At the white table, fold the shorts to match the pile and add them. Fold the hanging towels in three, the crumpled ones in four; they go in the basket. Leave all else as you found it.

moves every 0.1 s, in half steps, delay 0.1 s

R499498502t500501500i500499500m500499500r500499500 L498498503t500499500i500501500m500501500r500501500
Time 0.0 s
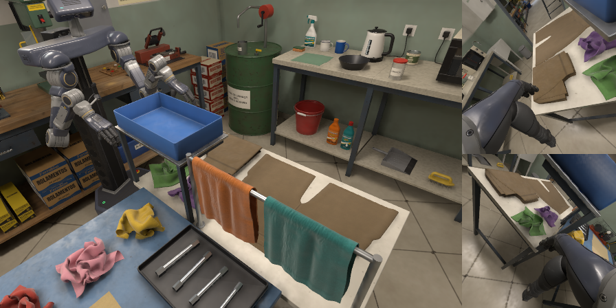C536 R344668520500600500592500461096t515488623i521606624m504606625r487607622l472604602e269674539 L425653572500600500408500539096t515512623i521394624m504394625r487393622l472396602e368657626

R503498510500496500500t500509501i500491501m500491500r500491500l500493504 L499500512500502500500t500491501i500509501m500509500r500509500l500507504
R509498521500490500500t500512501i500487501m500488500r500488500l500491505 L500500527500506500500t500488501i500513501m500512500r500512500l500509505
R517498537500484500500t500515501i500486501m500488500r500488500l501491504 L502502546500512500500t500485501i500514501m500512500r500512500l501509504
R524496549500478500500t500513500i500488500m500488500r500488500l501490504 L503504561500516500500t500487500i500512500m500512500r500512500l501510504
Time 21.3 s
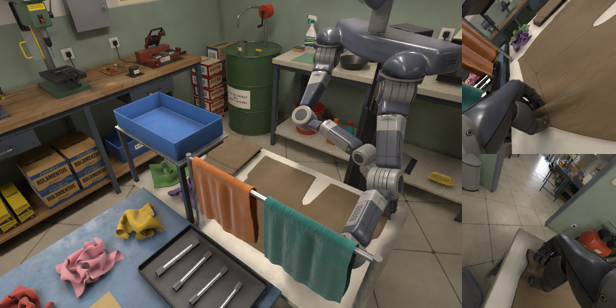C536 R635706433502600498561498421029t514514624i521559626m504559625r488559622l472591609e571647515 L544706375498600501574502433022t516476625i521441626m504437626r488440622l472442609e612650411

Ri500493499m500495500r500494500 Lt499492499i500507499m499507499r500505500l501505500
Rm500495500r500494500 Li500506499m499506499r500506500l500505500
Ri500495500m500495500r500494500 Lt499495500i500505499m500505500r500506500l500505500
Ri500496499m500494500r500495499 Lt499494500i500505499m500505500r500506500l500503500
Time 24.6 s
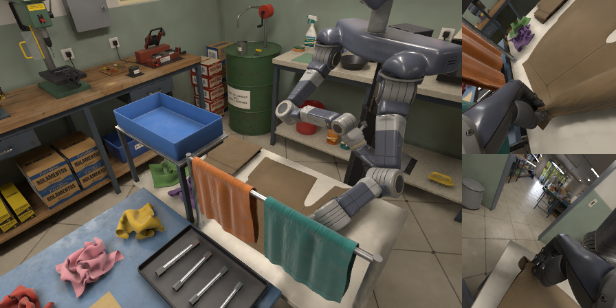C536 R622673443515598486565479427000t515533623i521548625m504545624r488547621l473585610e555647531 L538689380510599490577486437001t516466625i522449626m502450626r487453621l472451609e611649410

R468468531495496494500 L485482517495498496500
R467470533496498495500 L483482517495498496500
R463474535495498496500 L482484519495498496500
R463476535495496496500 L482484519495498496500
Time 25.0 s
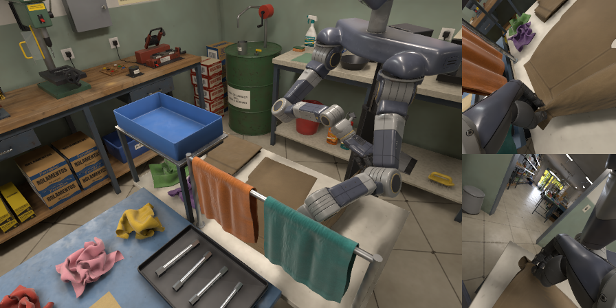C536 R615666450519596482566474430000t515533623i521548625m504545624r488547621l473585610e552649540 L535685383514598487577481439001t516466625i522449626m502451626r487453621l472451609e608648410

R465478534496496495500 L482486519495498496500
R468480531496498495500e490500537 L484488515495498496500
R473484527 L487490515
R480490520498498499500 L492492511498500499500
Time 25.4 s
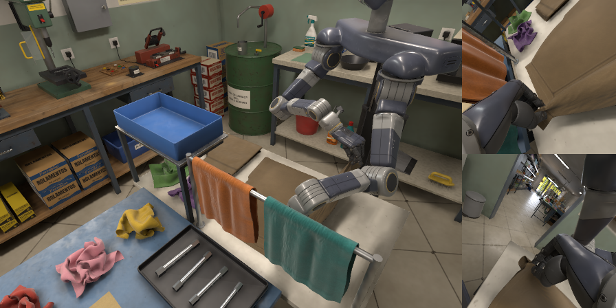C536 R607661457523595479566469432000t515533623i521548625m504545624r488547621l473585610e550650550 L530683387517597484577477441001t516466625i522449626m502451626r487453621l472451609e605647410

R492496511 L497496508498500499500
hold
hold
R500498503
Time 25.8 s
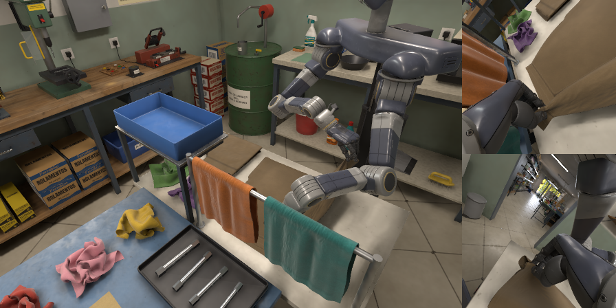C536 R604660459524595478567468433000t515533623i521548625m504545624r488547621l473585610e550650553 L529682388518597483577476441001t516466625i522449626m502451626r487453621l472451609e604647410

R500498503
hold
hold
hold
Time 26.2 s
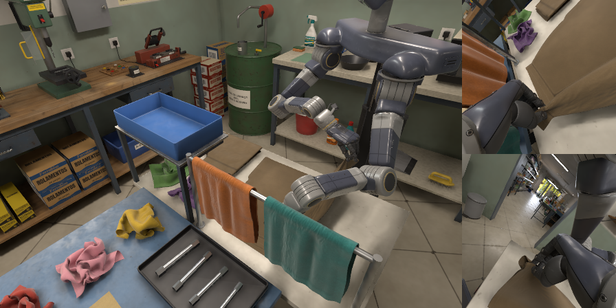C536 R604660459524595478567468433000t515533623i521548625m504545624r488547621l473585610e550650553 L529682388518597483577476441001t516466625i522449626m502451626r487453621l472451609e604647410

L502498501
hold
R497498508 L498498503498500499500
R485496517 L493496510
R473494527498500499500 L487494515497498498500
R463492535497498498500 L480494520495498494500
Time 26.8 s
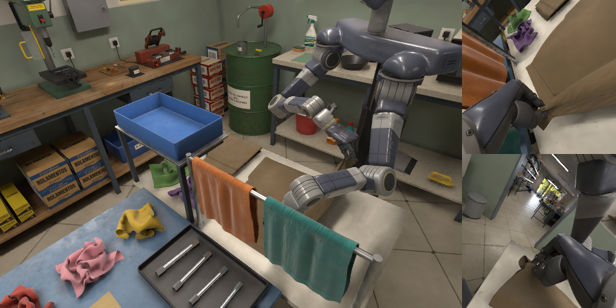C536 R603660460524595478567468433000t515533623i521548625m504545624r488547621l473585610e550650554 L528682389518597483577475441001t516466625i522449626m502451626r487453621l472451609e603647410

R455492542497496498500 L475494524495498494500
R450492545497496498500 L474494526494498495500
R449494547497498498500 L474496526492498494500
R448498548497498498500 L474498526492498494500
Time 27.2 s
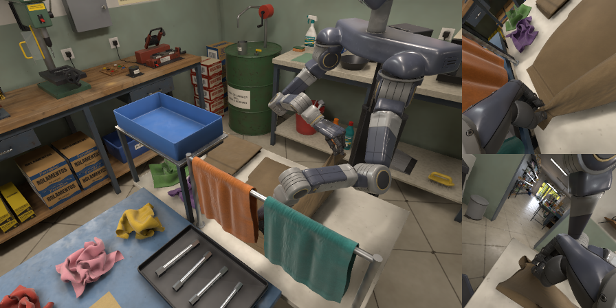C536 R593658469526594476567465435000t515533623i521548625m504545624r488547621l473585610e552652564 L523681393523595480577470444001t516466625i522449626m502451626r487453621l472451609e599645411

R448500548495496496500e512502548 L474498526494498495500
R448502548495496496500 L474498526494498495500
R448506548497496498500 L474500526494498495500
R448510548495496496500 L474502526494498495500
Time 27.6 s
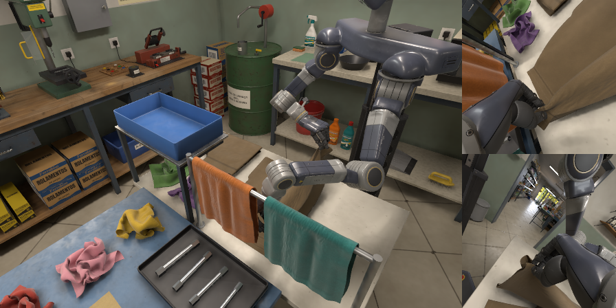C536 R581658479529592473568460438000t515533623i521548625m504545624r488547621l473585610e556654575 L517681398527593475576463447001t516466625i522449626m502451626r487453621l472451609e593643412

R449512547494496495500 L474504526494498495500
R447516546495498496500 L474506526494498495500
R447518546496498495500 L474506523494498495500
R450520545495496494500 L475508524494498495500
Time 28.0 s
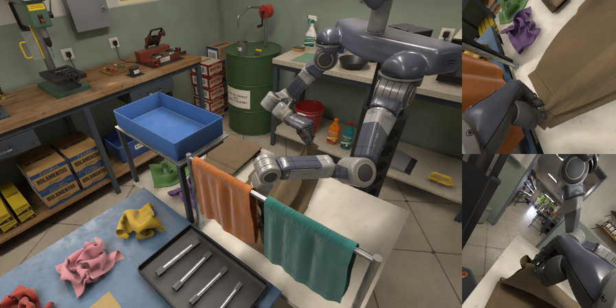C536 R569661489533590470568456442000t515533623i521548625m504545625r488547621l473585610e561655582 L511682403531591471576458450001t516466625i522449626m502451626r487453621l472451609e587640414

R453524545494496495500e504496518 L476510522494498495500
R454530543495496496500e502494518 L476512522494498495500
R455536542495496496500e499494512 L476514522494498495500
R455540539494496495500 L479518522494498495500
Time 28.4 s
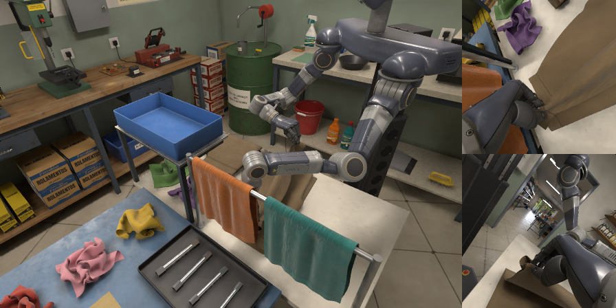C536 R559666498537587466567450446000t515534623i521548625m504545625r488547621l473585610e563655586 L506685408535588468574453453001t516466625i522449626m502451626r487453621l472451609e581637418

R457544538494496495500 L480520518492498494500
R461546536494496495500 L483522517492498494500
R465550531494498495500 L483524517494498495500
R469554529494498495500 L484526515491498496500
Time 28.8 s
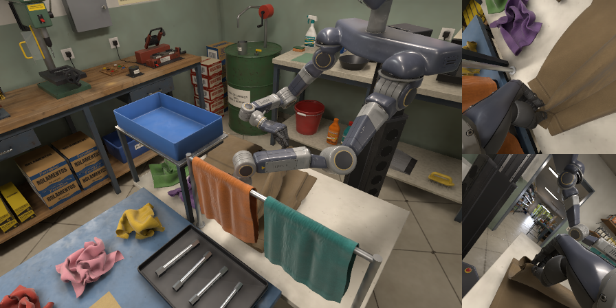C536 R549676506542583463567444451000t515534623i521548625m504545625r488547621l473585610e563655587 L501690412540584464573447457001t516466625i522449626m502451626r487453621l472451609e575634422

R473558527494496495500 L488528513491498496500
R476562522494496495500e478490486 L490528510492498494500
R483562517492496497500e476490482 L493528507492498494500
R489560512492496497500e478494476 L495528506494500495500
